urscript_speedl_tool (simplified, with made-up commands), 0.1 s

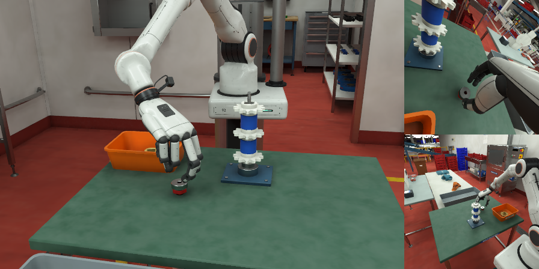R -72 446 938, 0 100 0, 72 0 -69, 53, tips 21 30 177, 33 104 178, 9 104 178, -14 57 94, -30 56 84. Base. Camera 517, -1 35 94, 100 2 0

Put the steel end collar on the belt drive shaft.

speedl(in_tool([0.005, -0.001, 0.054, 0.00, 0.00, 0.00]), a=5)
rq_move(156)
set_thumb([0.000, 0.000, 0.000])
set_index([0.000, 0.000, 0.000])
set_middle([0.000, 0.000, 0.000])
set_ring([0.000, 0.000, 0.000])
set_little([0.000, 0.000, 0.000])
set_base([0.000, 0.000, 0.00])
